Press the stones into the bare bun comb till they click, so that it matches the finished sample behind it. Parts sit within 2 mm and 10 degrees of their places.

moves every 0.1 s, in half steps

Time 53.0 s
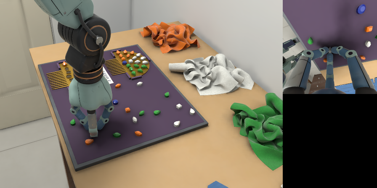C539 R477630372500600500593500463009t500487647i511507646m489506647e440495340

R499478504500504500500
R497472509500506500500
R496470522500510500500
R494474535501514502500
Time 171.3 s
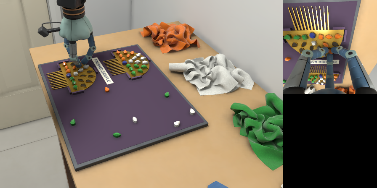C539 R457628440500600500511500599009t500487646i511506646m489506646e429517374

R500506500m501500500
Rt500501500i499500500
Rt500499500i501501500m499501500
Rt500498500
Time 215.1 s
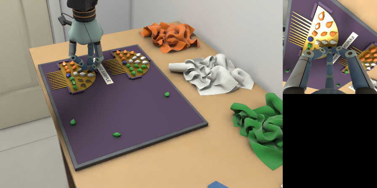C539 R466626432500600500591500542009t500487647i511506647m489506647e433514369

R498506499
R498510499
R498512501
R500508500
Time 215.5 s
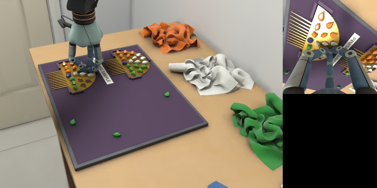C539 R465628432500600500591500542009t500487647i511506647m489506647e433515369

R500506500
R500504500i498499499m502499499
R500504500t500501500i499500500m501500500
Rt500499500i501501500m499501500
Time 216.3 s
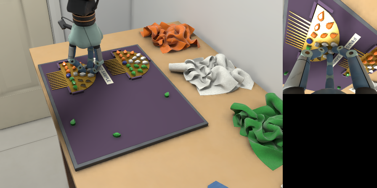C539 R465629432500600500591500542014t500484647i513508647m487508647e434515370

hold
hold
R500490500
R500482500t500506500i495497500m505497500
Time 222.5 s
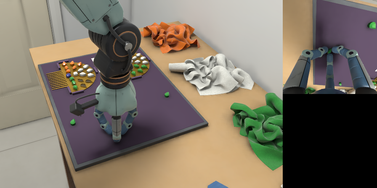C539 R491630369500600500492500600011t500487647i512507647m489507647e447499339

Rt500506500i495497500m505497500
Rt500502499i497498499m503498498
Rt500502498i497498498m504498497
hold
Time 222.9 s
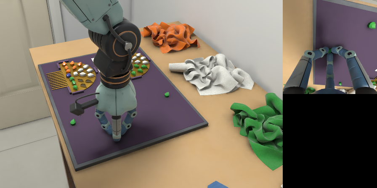C539 R491630369500600500492500600009t500488647i511507647m490506647e446499338

Rt500503498
hold
hold
R500494500
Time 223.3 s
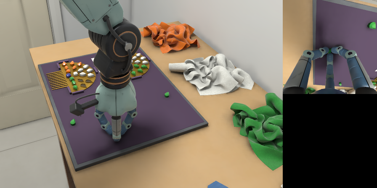C539 R491630369500600500492500600009t500488647i511507647m490506647e447499339

R500486500
R499478502500502500500
R494472508500504500500
R489470520500506500500
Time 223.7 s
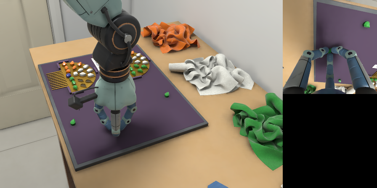C539 R490626369500600500493500600009t500488647i511507647m490506647e444497338

R481476533500508500500
R471486555500512500500m503497499
R462496572500516500500
R454500583500520500500
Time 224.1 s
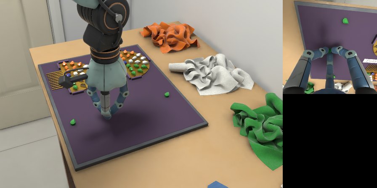C539 R484622381500600500502500600009t500488647i511507647m490506647e440496342

R450500589500520500500
R448500589500520500500
R448502591502522501500
R450500591502520501500
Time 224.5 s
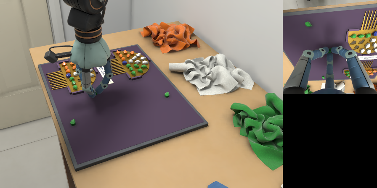C539 R474622398500600499516501599009t500488647i511507647m490506647e436498351

R450502589500520500500
R455508579500518500500
R462516566502516501500
R474518546502510501500
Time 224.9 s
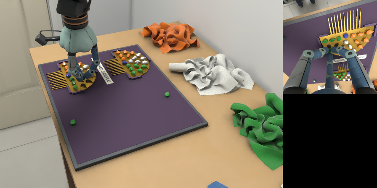C539 R463624418500600499532500595009t500488647i511507647m490506647e432504361

R487516525502506499500
R493510512
hold
hold
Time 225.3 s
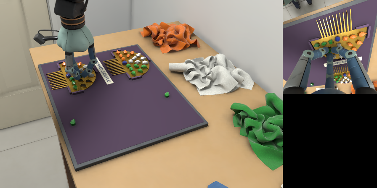C539 R461626422500600500534500594009t500488647i511507647m490506647e431506363

hold
hold
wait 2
R501506498
R503510497
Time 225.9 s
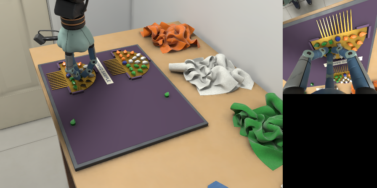C539 R461627421500600500534500594009t500488647i511507647m490506647e431506363

R502510499
R500508500
R500506500
R500504500t500502499m502498498
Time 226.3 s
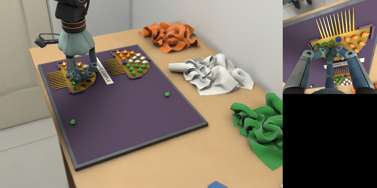C539 R461629421500600500534500594009t500488647i511507647m490506647e432507364

R500502500t500501500i499499500m501499500
Rt500499500i501501500m499501500
Rt500497500i503502500m497502500
Rt500497500
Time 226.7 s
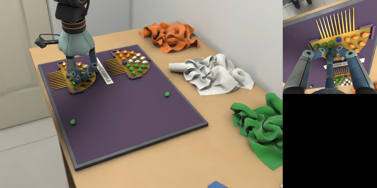C539 R461629421500600500534500594011t500487647i512508647m489506647e432507364

hold
Rt500498500
Rt500498500m498501501
hold
Rt500498501
Rt500497501m497501501
hold
R500492500
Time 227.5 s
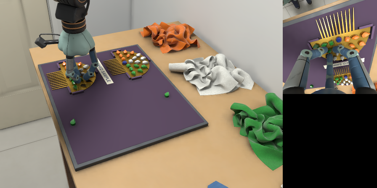C539 R461629421500600500534500594015t500485646i514509647m487507647e432507364

R500484500t500503501i495497500m504498500
R500486500t500505500
Rt500506499i495497499m506497499
R498500501t500506499i495496499m506497499
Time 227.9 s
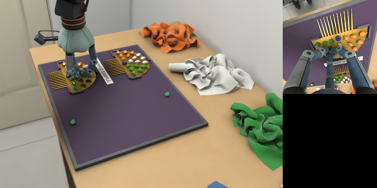C539 R461626421500600500534500594007t500488647i510506647m490506647e431506363

Rt500502499i497498498m503499498
R500502500t500506497i492495495m508496495
R500506500t500499500i501501500m499501500
R500510500t500499501
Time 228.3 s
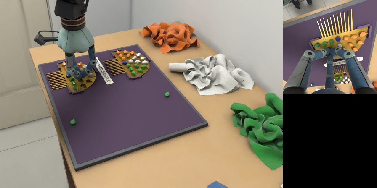C539 R461627421500600500534500594000t500491645i507504645m493504645e431506363

R500512500
R500514500
R500516500
R500518500i500500501m499500501
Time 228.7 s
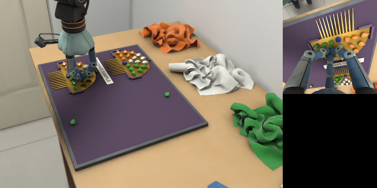C539 R461628421500600501534499594003t500490646i508505646m493505646e432507364

R500522500
R499524498t500502499i498498499m502498499
R499526498t500505498i494496497m505496497
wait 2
R500514500
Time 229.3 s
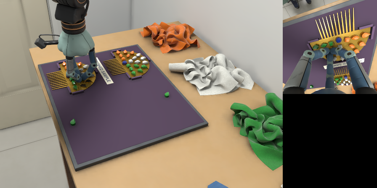C539 R461629421501600501534499594003t500490646i508505645m493505645e432508364

R499502498t500504499i496497498m504497498
R500498500t500501499i499499499m501499499
R500494500t500499500i501500500m499500500
R500482500t500497500i502501500m498501500
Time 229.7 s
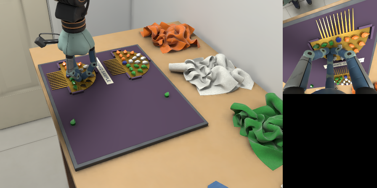C539 R461628421500600500534500594003t500490646i508505646m493505645e432507364

R499472498t500499500i501500500m499500500
R501472483t500494500i505503500m494503500
R502478466t500494501i506503501m494503501
R504490444m494503501
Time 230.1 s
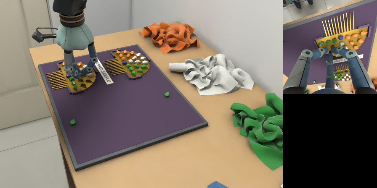C539 R461623417500600501534499594013t500485646i512507646m488507645e431502360

R505496427498498501500
R505498413t500499500
R503500407500498500500t500499500
R505500406500498500500
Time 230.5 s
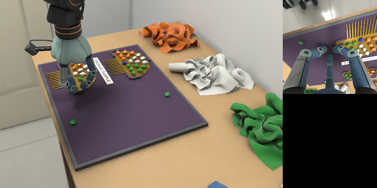C539 R462622399500600501533499594019t500483647i515509647m485509646e431495350

R505500408498498501500
R504502419498498501500
R504502430498498501500
R502502453
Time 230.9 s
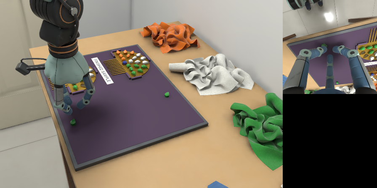C539 R463622383500600501532499595019t500482647i515509647m485509646e431490341

R500502473
R500502487
hold
hold
hold
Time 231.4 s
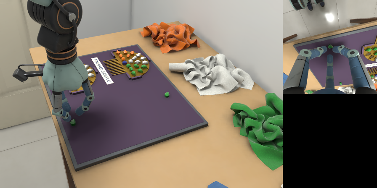C539 R463623378500600500532500595019t500482647i515509647m485509646e431489340

hold
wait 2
R500514500500498500500t500503499i497498499m502499499
R500528500
R500530500t500502499
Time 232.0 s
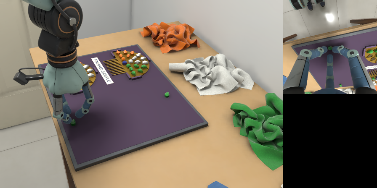C539 R463626378500600500531500595016t500484646i513508646m486508646e433490341

R500526500t500499500i501501500m500500501
R500518500t500499501i502501501
R500510500
hold
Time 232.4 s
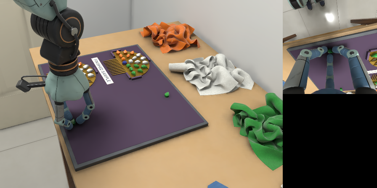C539 R463630378500600500531500595017t500484646i514508646m486508646e435493344

R500502500
Rt500505500i495497500m504497500
hold
Rt500506500m504497500
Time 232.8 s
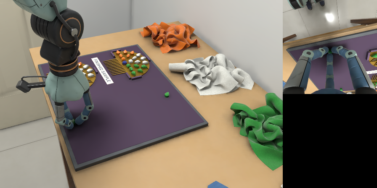C539 R463630378500600500531500595010t500487647i511507647m488507647e435493344

hold
Rt500503498i496498498m503498498
Rm504498498
Rt500502498
Rm503499498
